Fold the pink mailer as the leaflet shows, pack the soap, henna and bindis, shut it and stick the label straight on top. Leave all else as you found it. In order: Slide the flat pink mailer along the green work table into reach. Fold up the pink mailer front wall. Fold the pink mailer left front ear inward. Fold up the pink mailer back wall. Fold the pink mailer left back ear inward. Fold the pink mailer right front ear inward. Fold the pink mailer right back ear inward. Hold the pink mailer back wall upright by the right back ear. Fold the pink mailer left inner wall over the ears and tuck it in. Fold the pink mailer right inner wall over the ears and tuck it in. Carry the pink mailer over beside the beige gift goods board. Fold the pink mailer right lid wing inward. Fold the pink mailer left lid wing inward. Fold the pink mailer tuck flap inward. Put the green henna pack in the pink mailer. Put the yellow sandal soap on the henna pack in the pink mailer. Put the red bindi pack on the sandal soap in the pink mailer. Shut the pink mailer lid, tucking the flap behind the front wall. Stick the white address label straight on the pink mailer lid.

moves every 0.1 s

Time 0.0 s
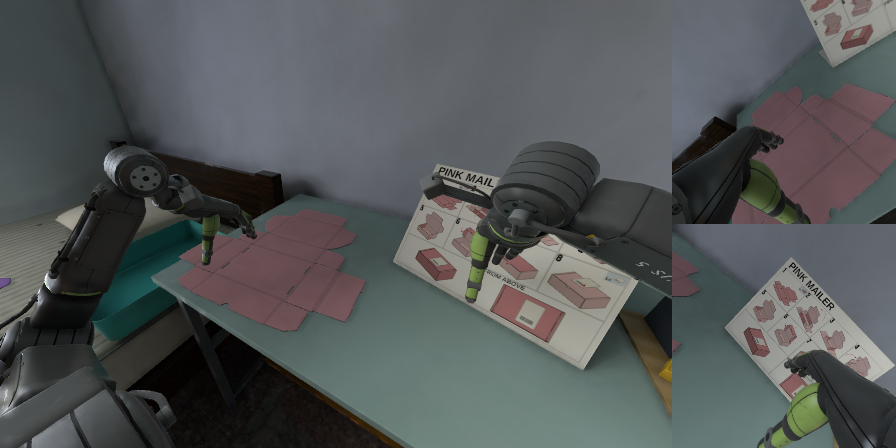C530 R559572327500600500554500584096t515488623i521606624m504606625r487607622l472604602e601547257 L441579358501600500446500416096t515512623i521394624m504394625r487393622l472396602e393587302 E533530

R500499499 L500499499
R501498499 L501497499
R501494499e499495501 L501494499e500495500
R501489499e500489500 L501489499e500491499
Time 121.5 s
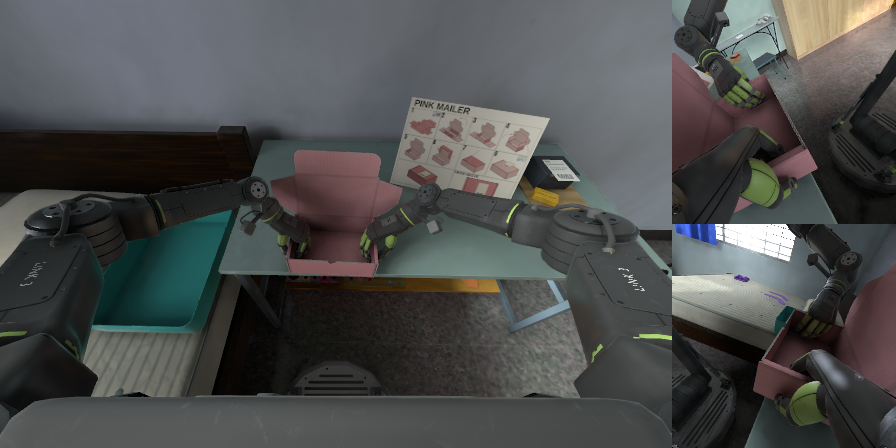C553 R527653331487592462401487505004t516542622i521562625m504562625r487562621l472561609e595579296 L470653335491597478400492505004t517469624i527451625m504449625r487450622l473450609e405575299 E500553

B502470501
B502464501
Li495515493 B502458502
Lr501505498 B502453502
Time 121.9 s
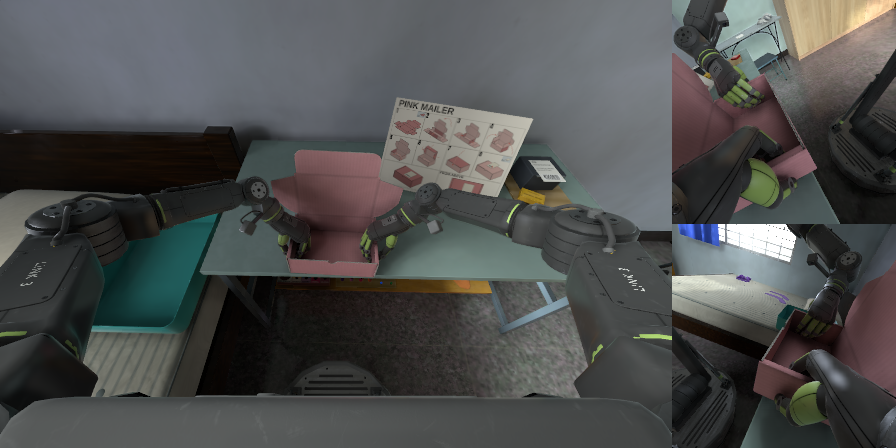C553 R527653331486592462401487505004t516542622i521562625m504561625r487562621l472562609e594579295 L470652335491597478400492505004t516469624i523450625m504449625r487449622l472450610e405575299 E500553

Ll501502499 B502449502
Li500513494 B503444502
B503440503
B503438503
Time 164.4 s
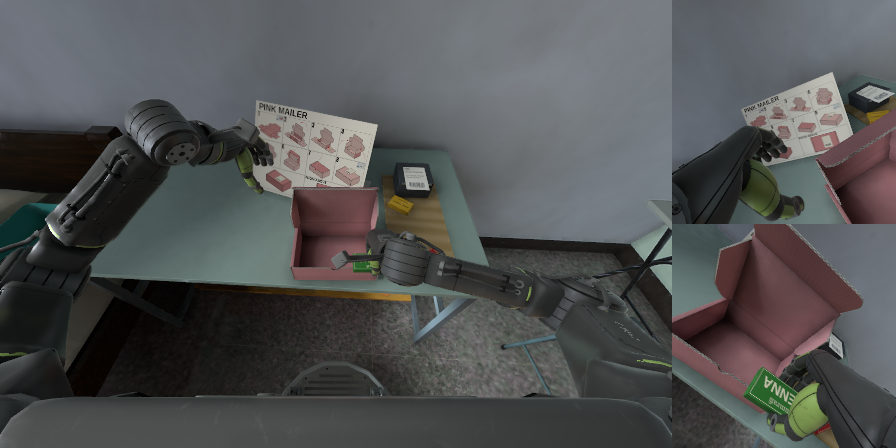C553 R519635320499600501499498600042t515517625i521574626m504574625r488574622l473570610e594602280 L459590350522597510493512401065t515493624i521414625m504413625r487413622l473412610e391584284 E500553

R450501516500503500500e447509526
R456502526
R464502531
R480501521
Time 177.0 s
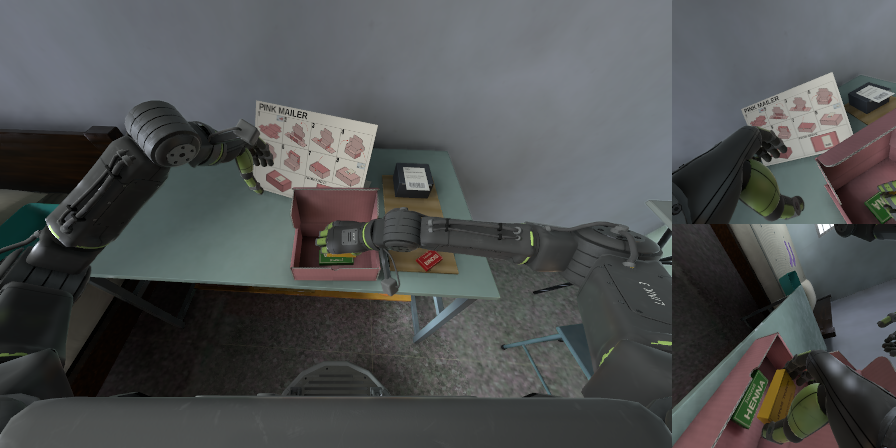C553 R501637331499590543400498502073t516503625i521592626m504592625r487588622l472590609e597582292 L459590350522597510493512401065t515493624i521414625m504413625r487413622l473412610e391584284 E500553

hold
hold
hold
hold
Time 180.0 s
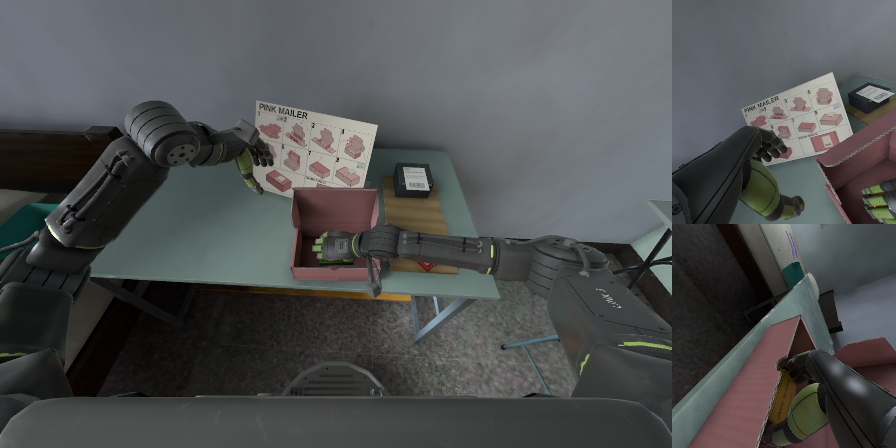C553 R499656336500590543400498505082t515499625i521596626m504596626r487593622l472592608e591591291 L459590350522597510493512401065t515493624i521414625m504413625r487413622l473412610e390584284 E500553

Rl500505498
R500495499t500499500i500501500
R501476497e505486506
R503457493500501500500
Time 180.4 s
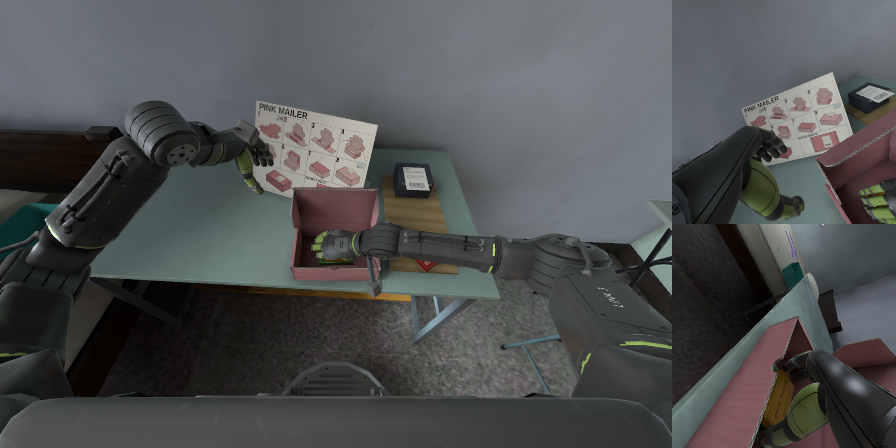C553 R499652336500590543400498505089t515495625i521599626m504599625r487599622l472599605e592589291 L459590350522597510493512401065t515493624i521414625m504413625r487413622l473412610e390584284 E500553

R510454483498504501500
R520463474497507502500i500499500r500499499l500499501
R532477471495510502500t500504501m500499500
R540489473494512503500t500503500i500497500m500496500r500497500l500497501
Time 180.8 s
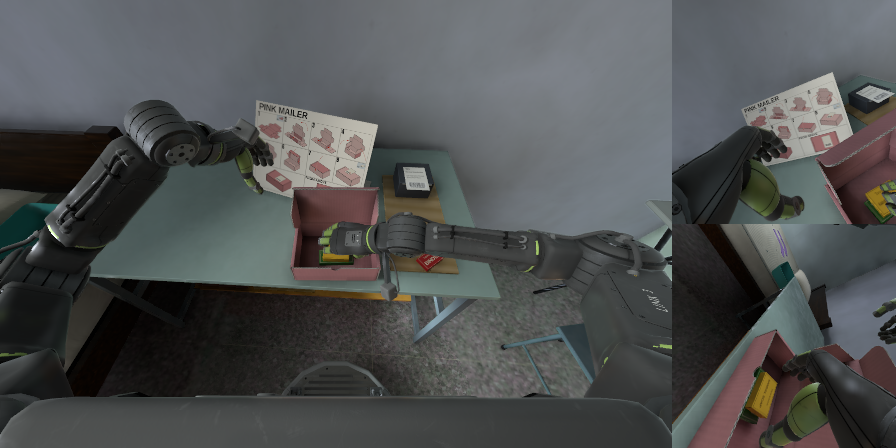C553 R507636327502592540401496514088t515496625i521598626m504599625r487598621l472598606e603583286 L459590350522597510493512401065t515493624i521414625m504413625r487413622l473412610e391584284 E500553

R541496480494513503500i500497500m500495500r500497500l500498501
R540498487494512502500t500501499i500497500m500495500r500494500l500499500
R537499493495511502500t500502500i500497500m500496500l500497502
R535499496495510503500t500503500i500497500m500495500r500495500l500494502
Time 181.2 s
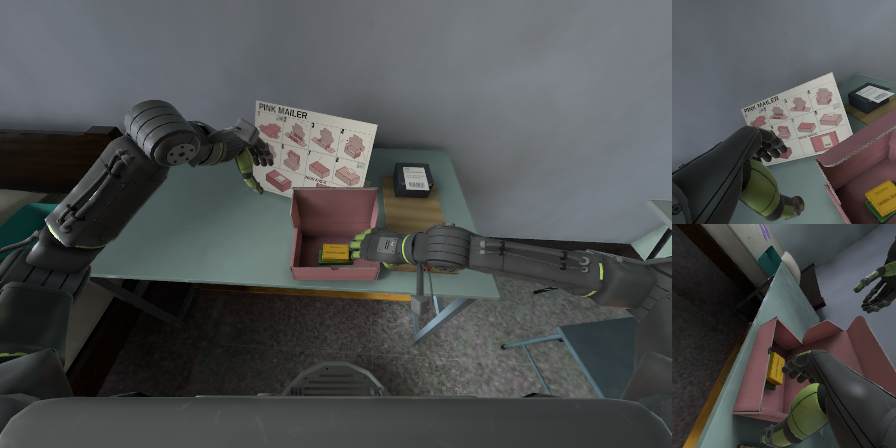C553 R522635321504595532405494530080t515499625i521595626m504594625r487593621l472596606e616580273 L458590350522597510493512401065t515493624i521414625m504413625r487413622l473412610e390584284 E500553

R535499497495510503500t500504500i500497500m500495500r500496500l500495502
R537499499495511502500t500508500i500497500m500495500r500495500l500495502
R540500502494513503500t500503500m500496500
R541500506493515504500t500503500i500497500m500496500r500497500l500496501
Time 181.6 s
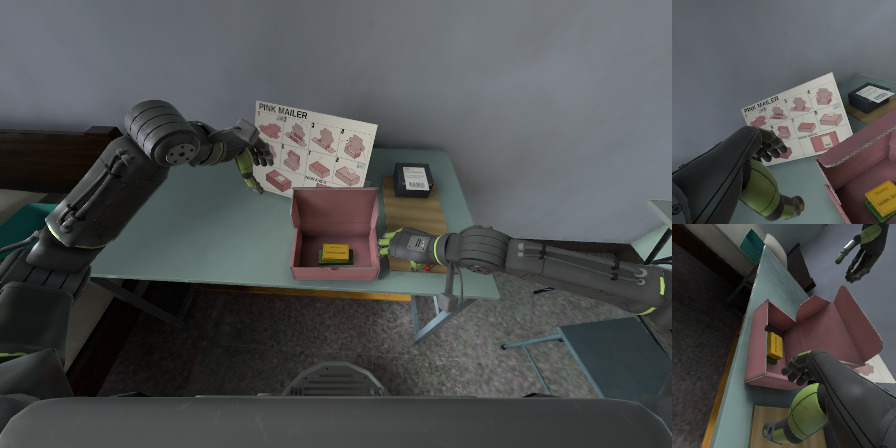C553 R538635320505597524411493546069t515505625i521591626m504588625r487587621l472590609e624573262 L459590350522597510493512401065t515493624i521414625m504413625r487413622l473412610e390584284 E500553

R540501511493516504500t500503500r500498500l500498500
R537502516493516503500i500497500
R535502520493516504500t500503500i500497500
R533502522493516504500e502492499
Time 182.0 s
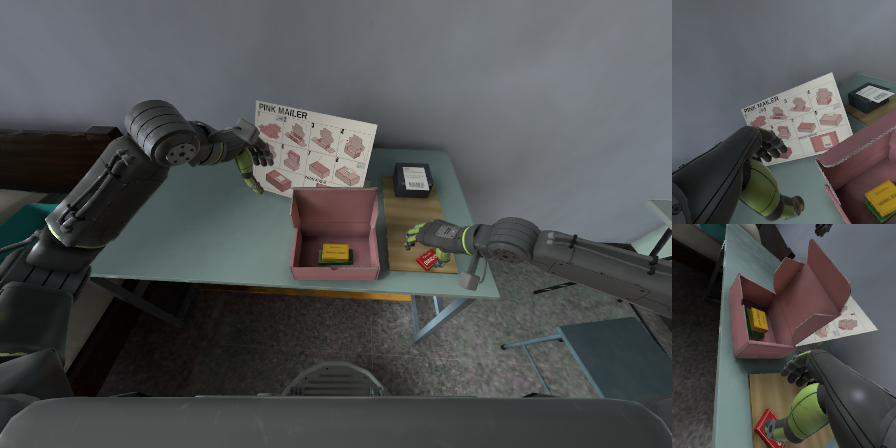C553 R556636326502599511427494568062t515508625i521587626m504584625r488585621l472587609e627568256 L458590350522597510493512401065t515493624i521414625m504413625r487413622l473412610e390584284 E500553

R532502523492517504500t500499500i500502500
R529501522493515503500t500504500i500499500m500498500
R517501513496509502500t500501500i500498500m500500499
R506500503t500502500i500499500m500499500
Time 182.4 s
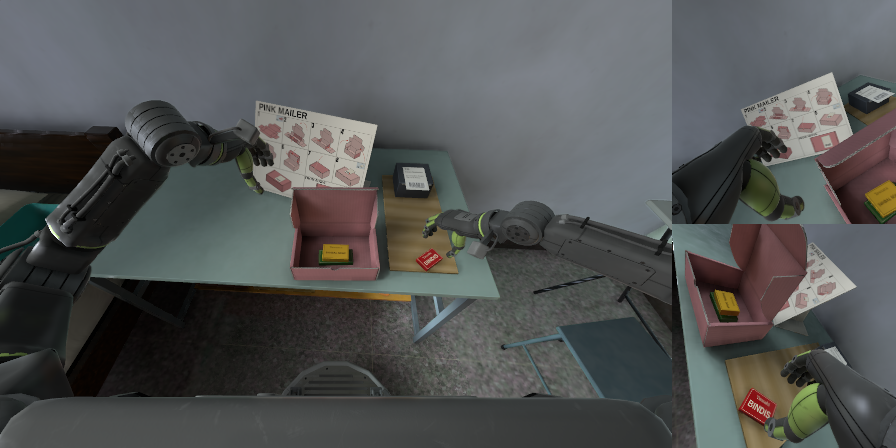C553 R568638334498600501443498582059t515510625i521586626m504583625r488585621l472587609e627567257 L459590350522597510493512401065t515493624i521414625m504413625r487413622l473412610e390584284 E500553

R500499499t500499500i500498500m500501500
hold
hold
hold
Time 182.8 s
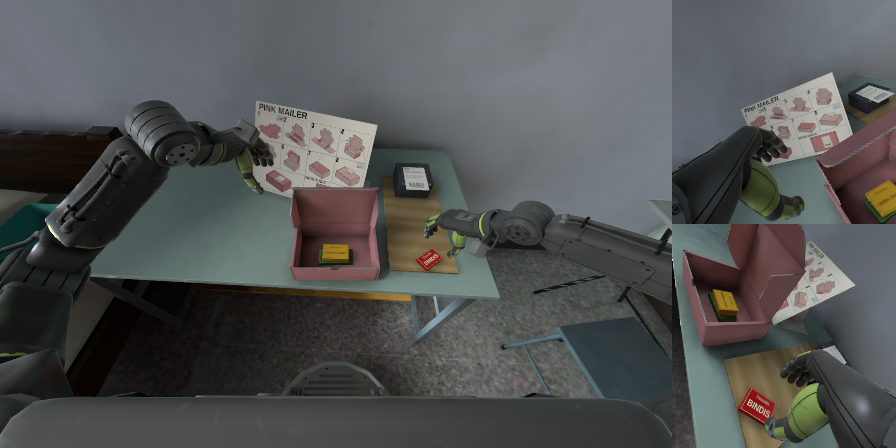C553 R568638334498600501443498582059t515510625i521584626m504584625r488585621l472587609e627567257 L458590350522597510493512401065t515493624i521414625m504413625r487413622l473412610e390584284 E500553

R498499499
hold
hold
hold
R499514498500501500500
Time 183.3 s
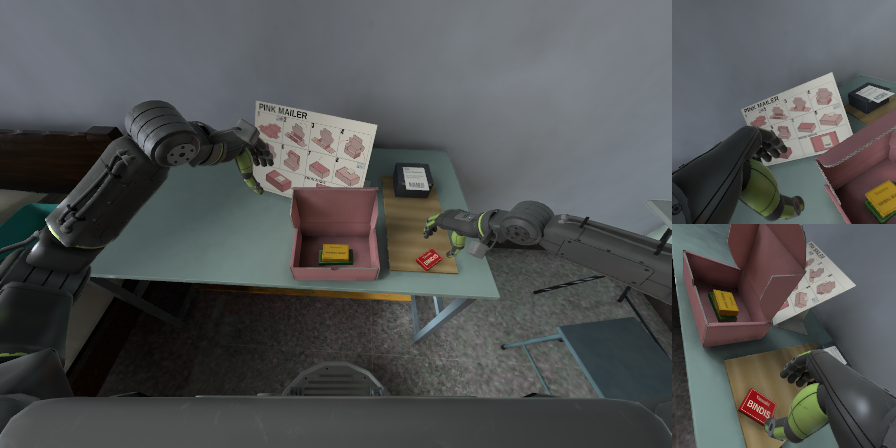C553 R567638334499600501443498582059t515510625i521584626m504584625r488585621l472587609e627567257 L458590350522597510493512401065t515493624i521414625m504413625r487413622l473412610e390584284 E500553

R499529498
R499536498
R500534499
R500525499
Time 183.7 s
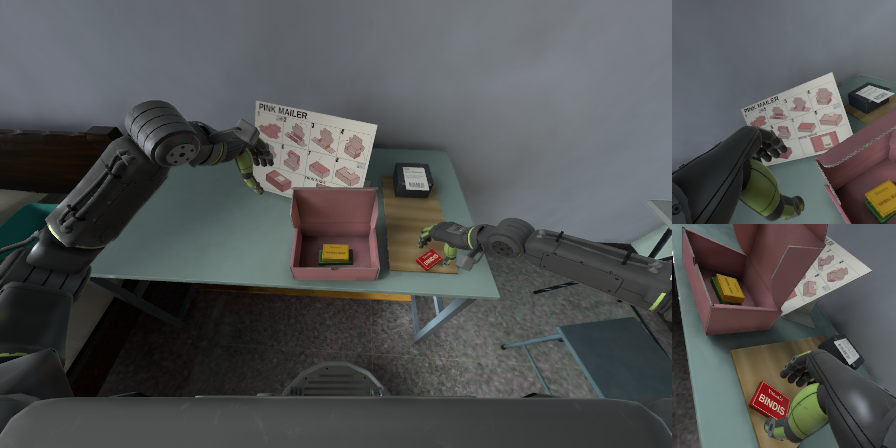C553 R567652334498600501443498582059t515510625i521584626m504584625r488585621l472587609e625573259 L458590350522597510493512401065t515493624i521414625m504413625r487413622l473412610e390584284 E500553

R500516499
R500512499
R499511499
R499506499
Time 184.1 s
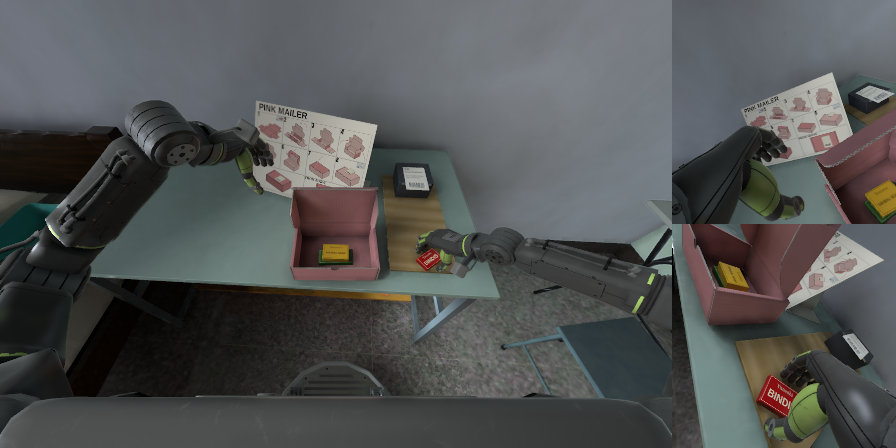C553 R567658334498600501444498582059t515510625i521584626m504584625r488585621l472587609e624576260 L459590350522597510493512401065t515493624i521414625m504413625r487413622l473412610e390584284 E500553

hold
hold
Rt500504500i500495500m500494500r500494500l500494500
Rt500510500i500489500m500488500r500488500l500488500
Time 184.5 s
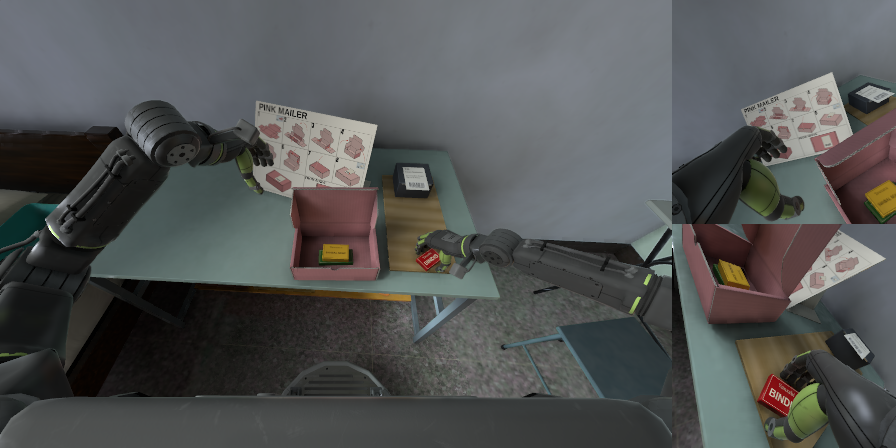C553 R567659334498600501443498582058t515510625i521583626m504583625r488584621l472585609e623576260 L458590350522597510493512401065t515493624i521414625m504413625r487413622l473412610e390584284 E500553

Rt500510500i500489500m500488500r500488500l500489500
Rt500511500m500493500r500490500l500491500
Rt500499500m500499500r500494500l500494500
Rt500504499i500497499r500499500
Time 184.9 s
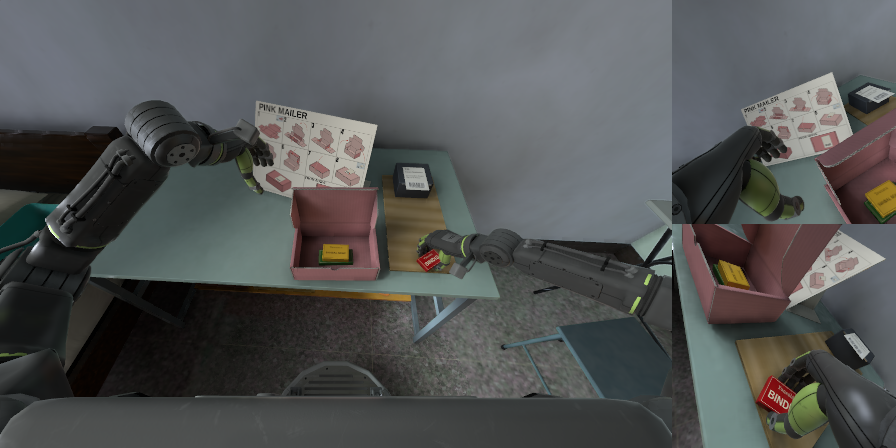C553 R567659334498600501444498582042t516516625i521573626m504573626r487571622l472571609e624576260 L458590350522597510493512401065t515493624i521414625m504413625r487413622l473412610e390584284 E500553

Rt500509498i500494499m500498499r500499500l500498500
Rt500513498i500494499
hold
Rt500513498i500492499m500495499l500497500
Rr500498499
hold
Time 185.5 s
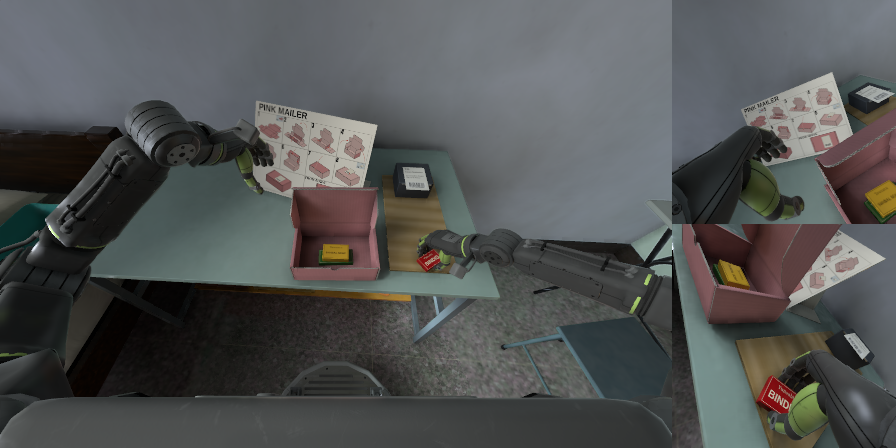C553 R567659334498600501444498583039t516518625i521572626m504572625r487572622l472568609e623576260 L458590350522597510493512401065t515493624i521414625m504413625r487413622l473412610e390584284 E500553

Rm500496499
R500495499
R499477499
R498458499
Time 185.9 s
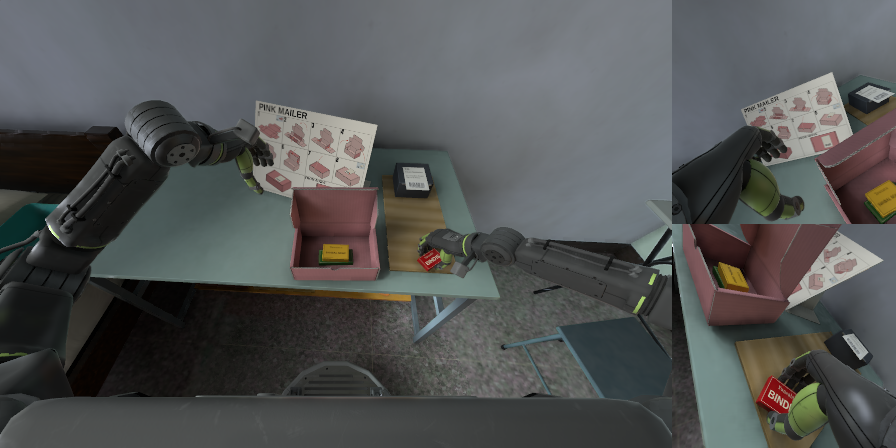C553 R567655334498600501444498583039t516518625i521572626m504572625r487572621l473568609e624575259 L458590350522597510493512401065t515493624i521414625m504413625r487413622l473412610e390584284 E500553

R492452495500504500500
R484457489500508500500
R475471483500512499500
R469484479499515499500e497505506
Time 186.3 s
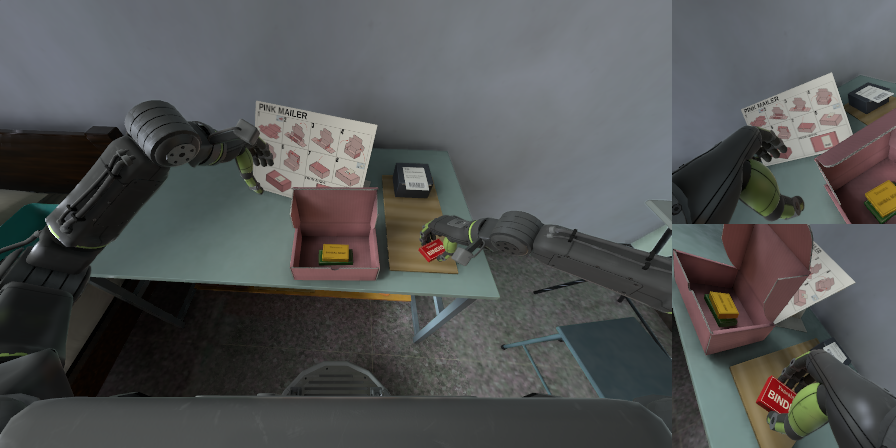C553 R561638330499600501453498588039t516518625i521572626m504572625r487572621l473568609e627570257 L458590350522597510493512401065t515493624i521414625m504413625r487413622l473412610e390584284 E500553

R463492478500517500500e492513514
R461494479500518500500
R456496481500517501500
R452496485500516500500
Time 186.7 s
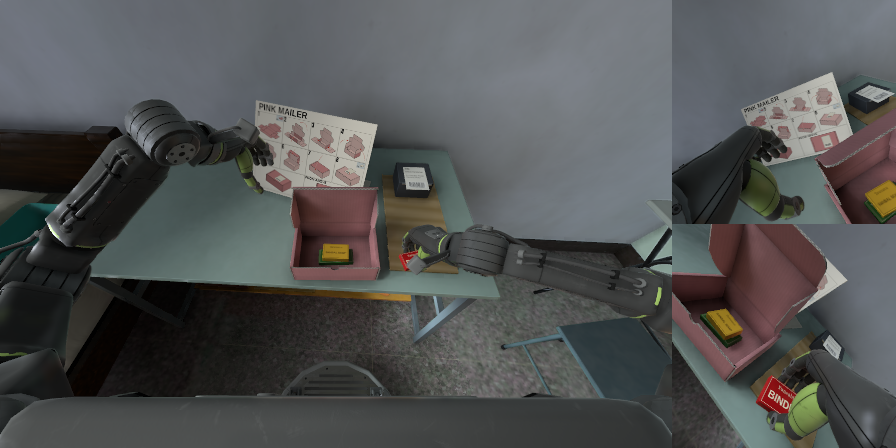C553 R545635321499600502476498597039t516518625i521572626m504572625r487572621l473568609e621578265 L459590350522597510493512401065t515493624i521414625m504413625r487413622l473412610e390584284 E500553

R450498491500514500500
R448499496500512500500t499512498r501499500
R448500500500509499500e445529538
R448500504500508499500e443522535
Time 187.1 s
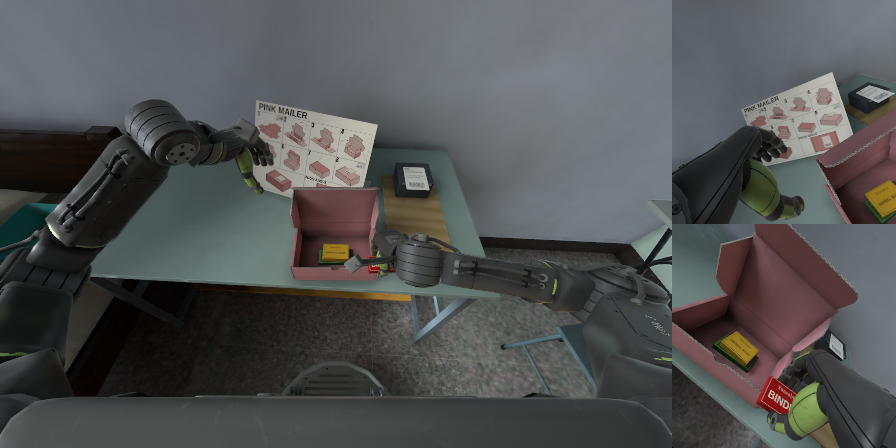C553 R523635320499600502494498600039t515518625i521572626m504572625r488572621l473568609e601594281 L459590350522597510493512401065t515493624i521414625m504413625r487413622l473412610e390584284 E500553

R451500511500506500500
R453501517500505500500
R458502526500503500500
R465502530
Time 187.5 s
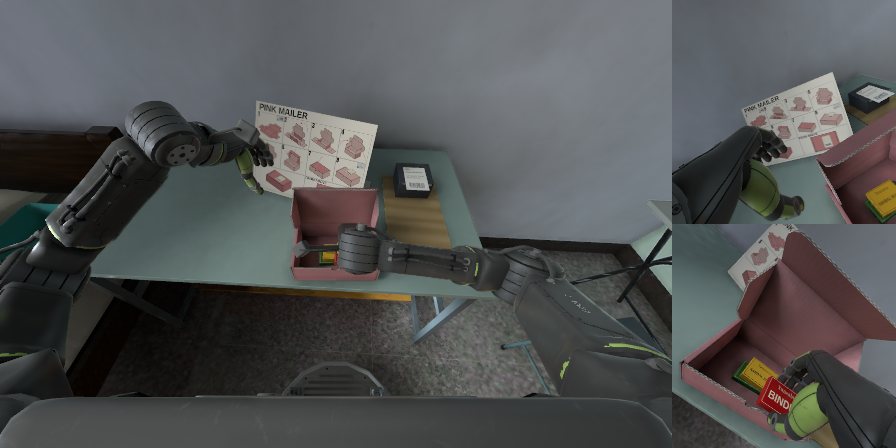C553 R503636327500600501502499600039t515518625i521572626m504572625r488572621l473568609e578599292 L459590350522597510493512401065t515493624i521414625m504413625r487413622l473412610e391585284 E500553

R481501521
hold
hold
hold
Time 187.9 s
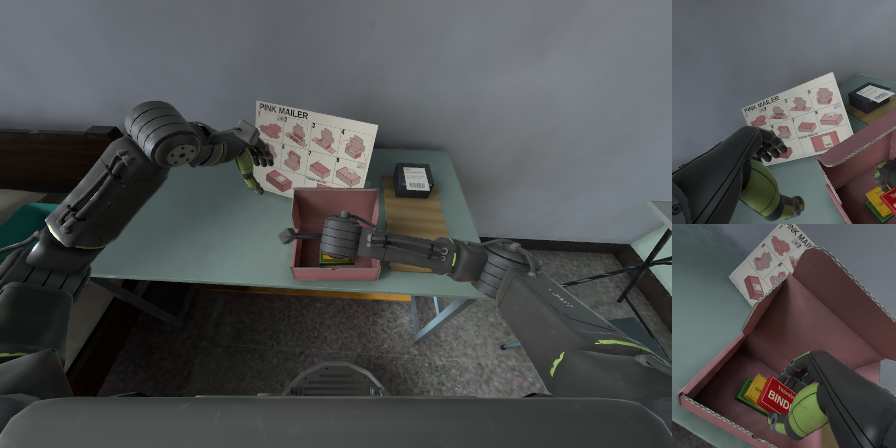C553 R498637333500600501502499600039t515518625i521572626m504572625r488572621l473568609e573599294 L459590350522597510493512401065t515493624i521414625m504413625r487413622l473412610e391584283 E500553

R501499499
hold
hold
R502499500
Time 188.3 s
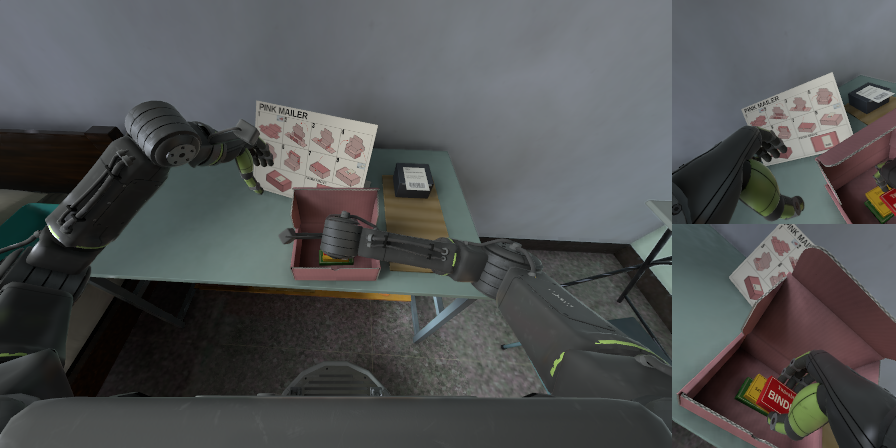C553 R498637333500600501502499600039t515518625i521572626m504572625r488572621l473568609e573599294 L459590350522597510493512401065t515493624i521414625m504413625r487413622l473412610e391585284 E500553

hold
hold
hold
R505508508500501500500t501512498i499493498e504498501
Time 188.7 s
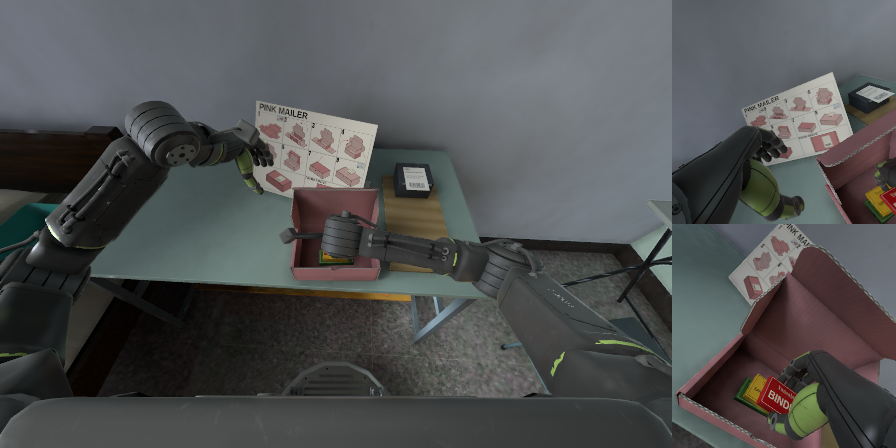C553 R498637333500600501502499600039t515518625i521572626m504572625r488572621l473568609e573599294 L459590350522597510493512401065t515493624i521414625m504413625r487413622l473412610e391585284 E500553

R509518516
R508526513
R505528505
R502521500
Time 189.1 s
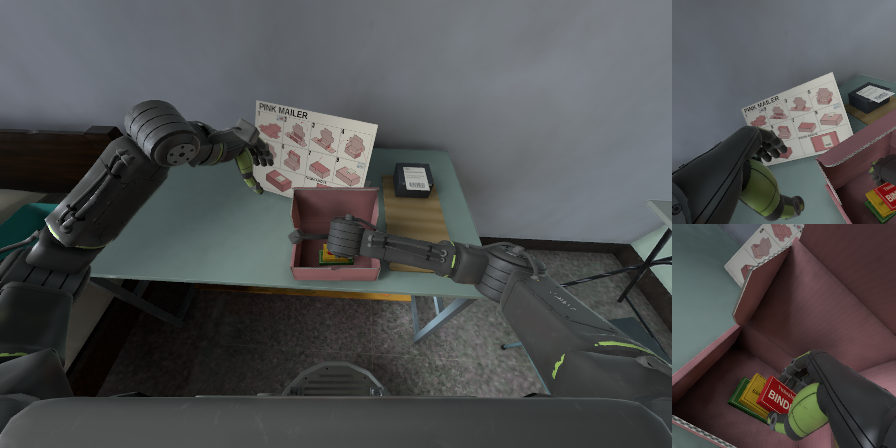C553 R500647338500600501503499600039t515518625i521572625m504572625r488572621l473568609e575600292 L459590350522597510493512401065t515493624i521414625m504413625r487413622l473412610e391584283 E500553

R501512498
R500506499
R501505499
hold
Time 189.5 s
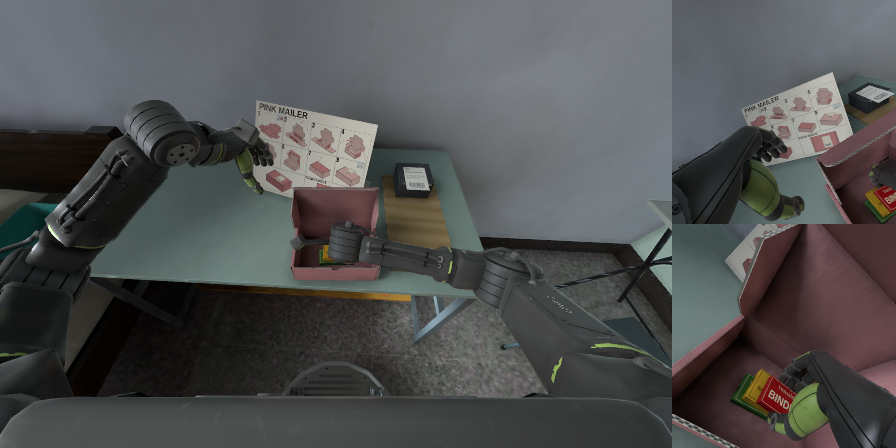C553 R500651338500600501503499600039t515518625i521572625m504572625r488572621l473568609e575602291 L459590350522597510493512401065t515493624i521414625m504413625r487413622l473412610e391584284 E500553

R501501499
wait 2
Rt500509499i500495500m501498500r499499500
Rt500503500i500498500m500499500r500499500
Rt500499500i500501500m500501500r500501500l500501500
Rt500497500i500503500m500503500r501504500l500504500
Rt500495500i500505500m500505500r500506500l500506500
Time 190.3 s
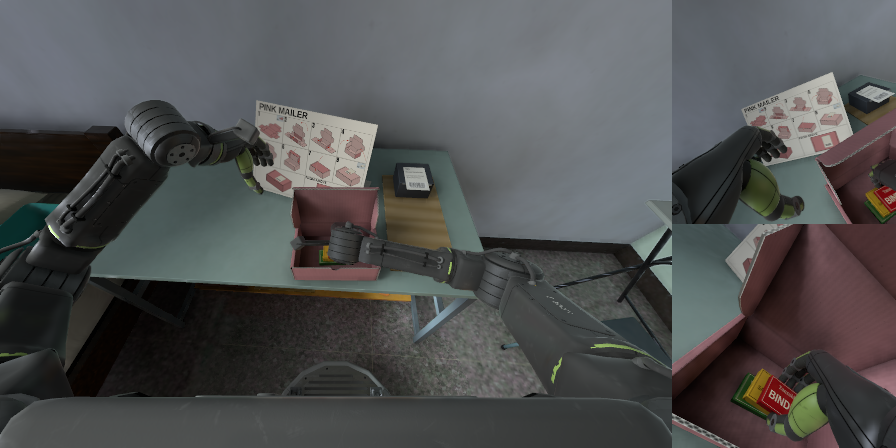C553 R500652338500600501503499600043t515516625i521574626m504573625r488573622l473569609e575602291 L459590350522597510493512401065t515493624i521414625m504413625r487413622l473412610e391584284 E500553

R501499499t500492500i500510500m500510500r500510500l501514500
Rt500496500i500508500m500511500
Ri500504500l500508500
R501495498i500501500m500502500l499505500 L504498500t500501500i500499500m500499500r500499500l500498499
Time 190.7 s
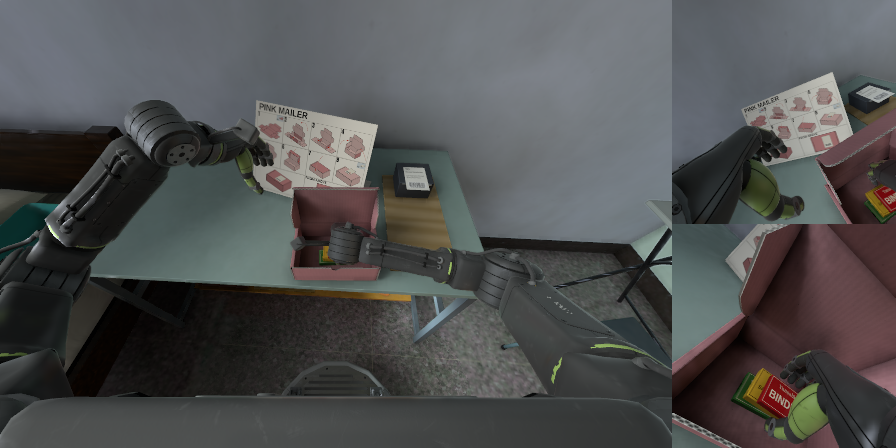C553 R500652338500600501503499600058t515510625i521583626m504584625r488583622l473582610e575602291 L459590350522597510493512401065t515493624i521414625m504413625r487413622l473412610e391584284 E500553

R502477495m500499500e504491506 L521495504500499503500
R503459490500499501500t500497500i500503500m500501500r500504500l500504500e507486509 L540491508500498506500t500502500i500498500m500498500r500498500l499497499
R509461482500498502500m500502500e514489503 L551489510500497508500l499496499
R514476475499496502500t500495500i500505500m500505500r500506500l501502500e519495496 L552490510500497508500t500502500i500498500m500498500r500498500l499495499
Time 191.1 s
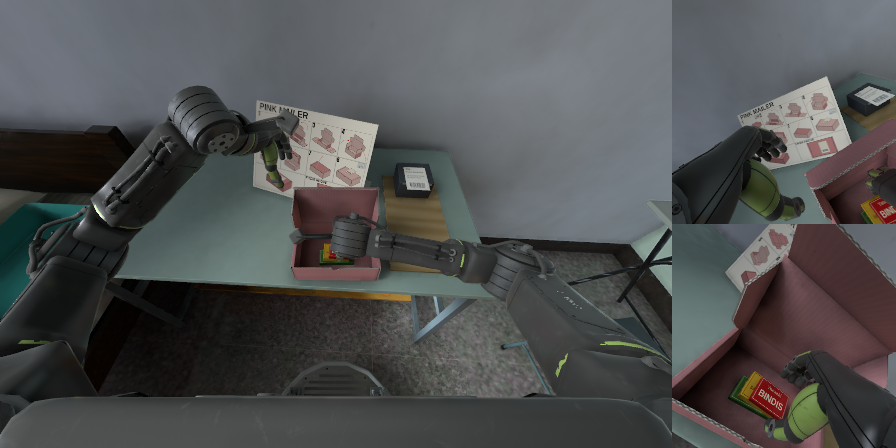C553 R502639334498600502501498600061t515508625i521585626m504585625r488586622l473588610e579598292 L472587353515598510495511401068t515495624i521412625m504412625r487411622l473412609e405582296 E500553

R517487472498496503500i500504500l500503499e524498490 L551490509500497508500r500499500
R520493471498495503500t500495500i500505500m500505500r500505500l500505498e529498486 L549492509500497508500t500502500i500498500r500499500l500497499
R529496472498493505500e543493478 L548495509500498507500m500499500
R540498475497490506500t500497500i500503500 L549501508500498505500e546480517
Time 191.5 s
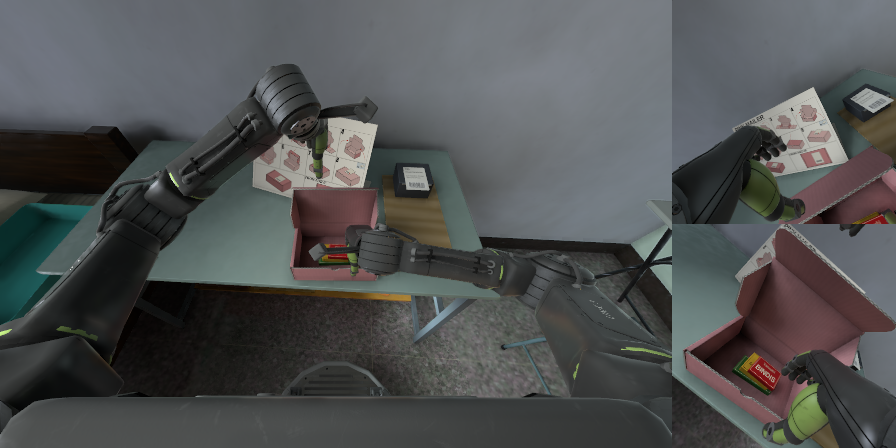C553 R509636323494600499495500600071t515504625i521590626m504590625r488591622l473590609e592597286 L490585357505599510497510401071t515496624i521410625m504410625r487410622l473409609e426576308 E500553

R549498482496489508500m500501500 L548508505501499503500e535479512
R553499488495488508500m500501500l499504499 L543514503e530487507
R553500495495487509500 L525511501500500500500
R550500502496486509500t500498500i500501500m500502500r500502500l499504499 L507503500
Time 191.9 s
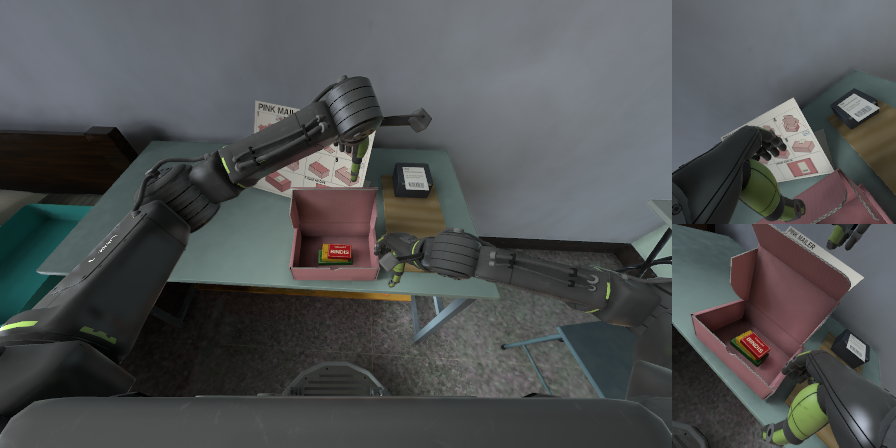C553 R531636316482598490475505597075t515502625i521592626m504592625r488592622l473593608e617583267 L509589360500599510498510401072t515497624i521410625m504410625r487410622l473407608e438570311 E500553

R543501513496486509500
R535501524496487510500t500497500i500503500m500503500r500503500l500502499
R527502534496487510500
R520504541496487510500t500497500i500504500m500503500r500503500l499504498
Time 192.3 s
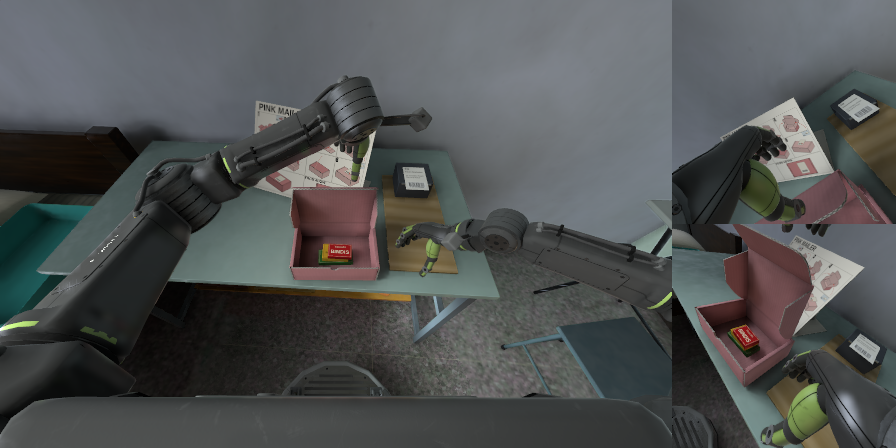C553 R546637323473594481458506590080t515499625i521594626m504594625r488595622l473594607e624573260 L509589360500599510498510401072t515497624i521410625m504410625r487410622l473407608e439570312 E500553

R511505547496486510500l499504498
R505505550497486509500t500497500i500503500m500504500r500504500l499505498
R498506547497487509500m500503500
R492509542497489508500
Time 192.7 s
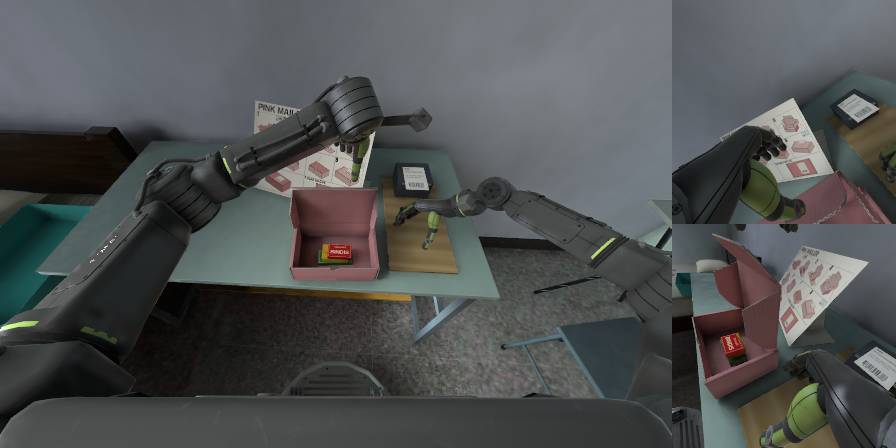C553 R550639346464588468438503578088t515495625i521598626m504598625r488599622l472598606e613581275 L509589360500600510498510401072t515497624i521410625m504410625r487410622l473407608e438570311 E500553

R483511535498491507500t500499500i500501500l500502499
R468513522499493504500
R455516509499496502500
R450517500e473510514
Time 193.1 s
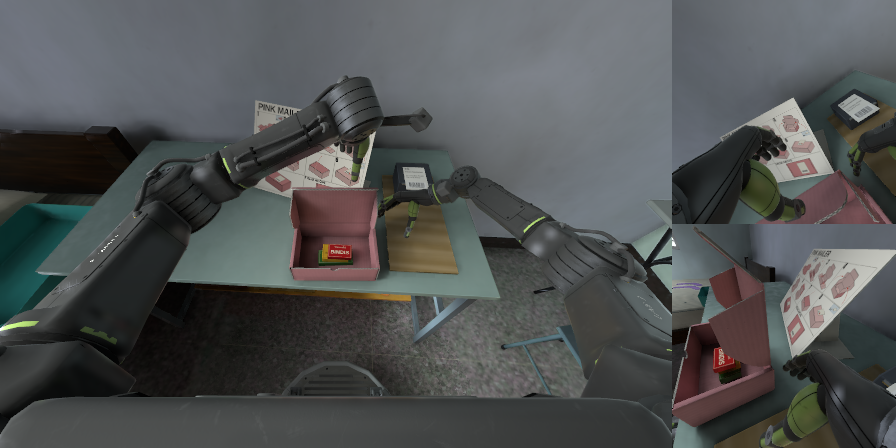C553 R541644356461584461430500571090t515494625i521600626m504599625r488599622l472599605e595588289 L509589360500600510498510401072t515497624i521410625m504410625r487410622l473407608e439570311 E500553

R455515494e482508508
R471508489
R487504487
R496501492
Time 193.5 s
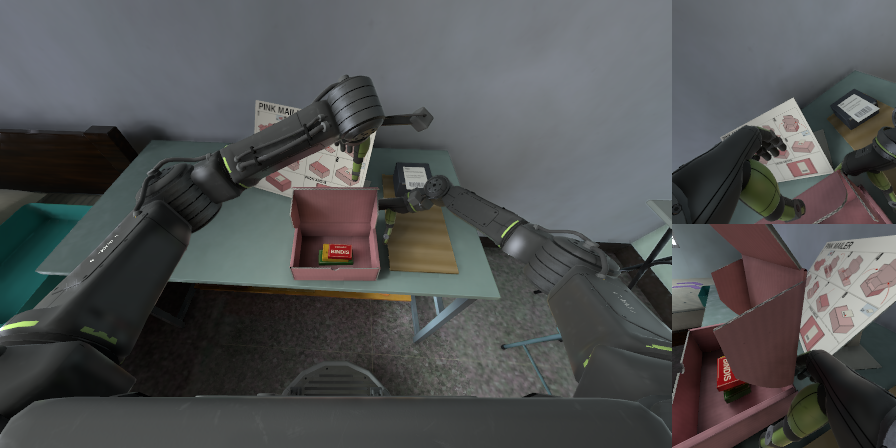C553 R525650353461584461429500571090t515494625i521600626m504599625r488599622l472599605e593590290 L510589360500599510498510401072t515497624i521410625m504410625r487410622l473407608e439570311 E500553

hold
hold
hold
hold
hold
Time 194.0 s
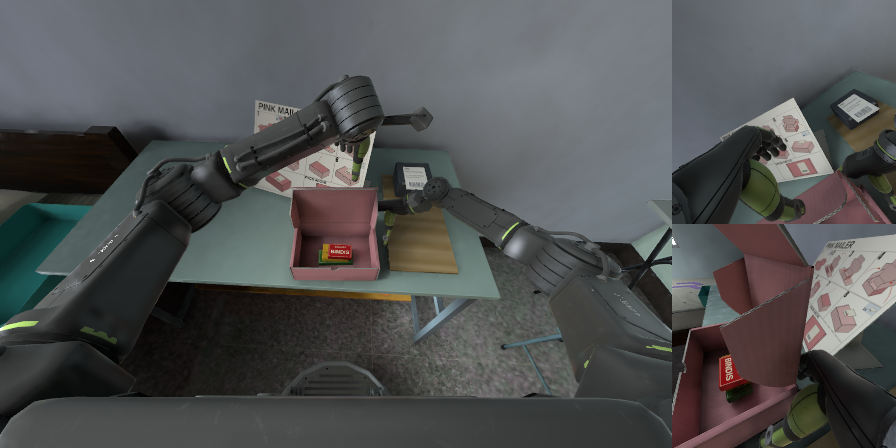C553 R525650352461584461430500571090t515494625i521600626m504599625r488599622l472599605e593591289 L510589360500600510498510401072t515497624i521410625m504410625r487410622l473407608e439570311 E500553

R499498498 L498499498
hold
hold
L500509495
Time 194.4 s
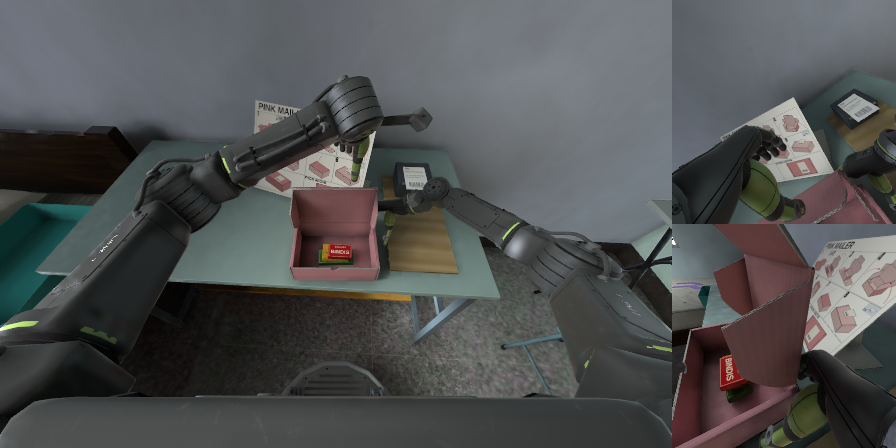C553 R524650352461584461430500571090t515494625i521600626m504599625r488599622l472599605e593591289 L509589359500599510498510401072t515497624i521410625m504410625r487410622l473407608e439570311 E500553

L502519491
L502521484
L500518477
L498517474
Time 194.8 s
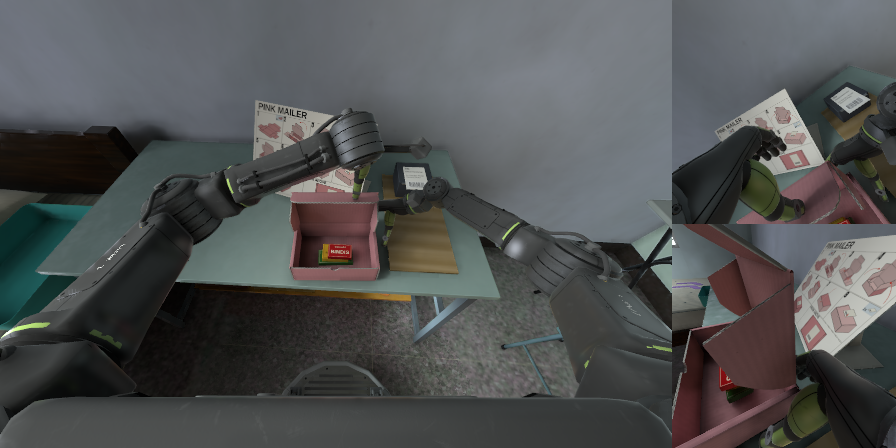C553 R524650352461584461430500571090t515494625i521600626m504599625r488599622l472599605e593591289 L510598352500599510498510401072t515497624i521410625m504410625r487410622l473407608e438576309 E500553

L498518475499500500500
L499519476
L499519477498500500500e496511495
L499521479497500500500
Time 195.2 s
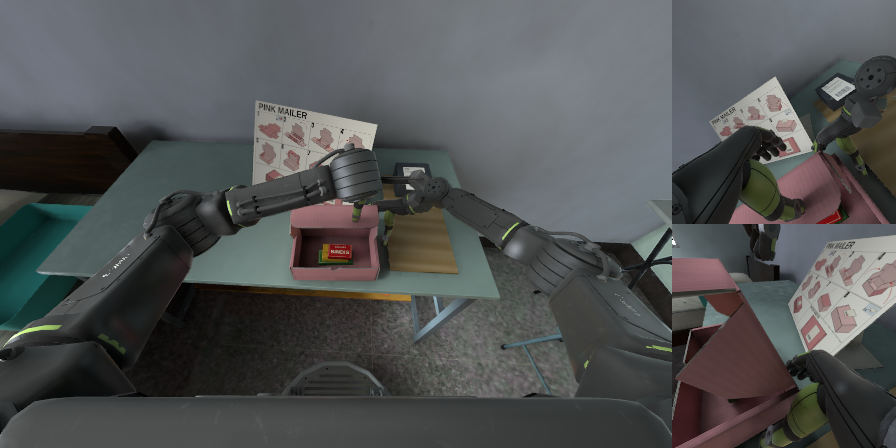C553 R524650352461584461430500571090t515494625i521600626m504599625r488599622l472599605e593591290 L510607343501600508498508400071t515496624i521410625m504410625r487410622l473407608e436582307 E500553

L499522481497500500500t501500500i500502500r500502500l500502501
L499522483495500500500t501493500i499505501m500502500
L499520486494500500500t501485500i499509501m500504500r500504500l500505501
L499519489493500500500t502472497i499515499m500508499
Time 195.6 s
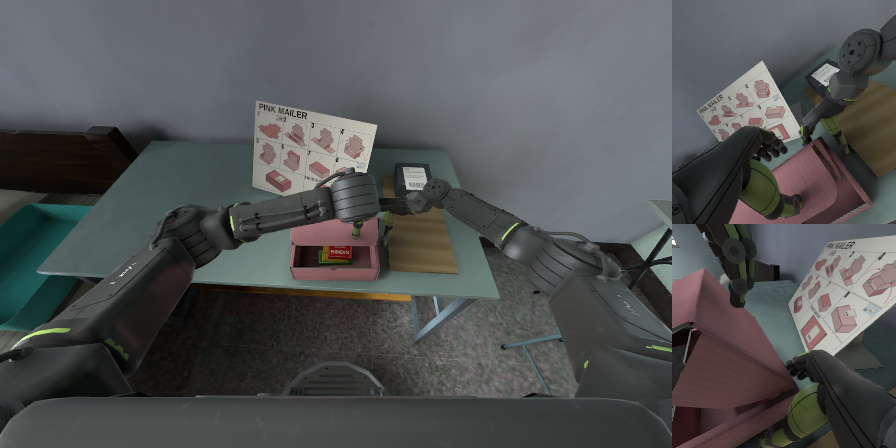C553 R525650352461584461430500571090t515494625i521600626m504599625r488599622l472599605e593591290 L510616336500600500498500400058t515488624i521417626m504413625r487413622l473412609e435588305 E500553

L499518490494500500500t502469495i500517498m500510499r500505500l500504500
L499516492500500500500t500506500i501498500m500503500
L498514493507500500500t499512501i501496501m500502501r500505500l500504500
L498512494513500500500t499515501i501494501
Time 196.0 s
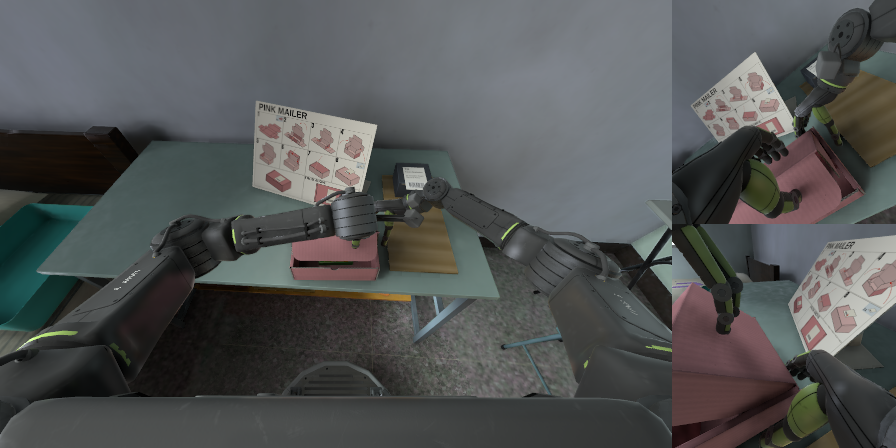C553 R524650353461584461430500571090t515494625i521600626m504599625r488599622l472599605e592591290 L510623333500600503498503400054t516488624i521419626m504419625r487418622l473416609e434592303 E500553

L498510494517500500500t499504500i500502500m500504500r500505500l500505500e494506496
L498508496519500500500t500489499i500505499m500501499r500506500l500506500e496505497
L499507497520500500500e497506496
Ri501498500 L499507497520500500500m500499500e499507495
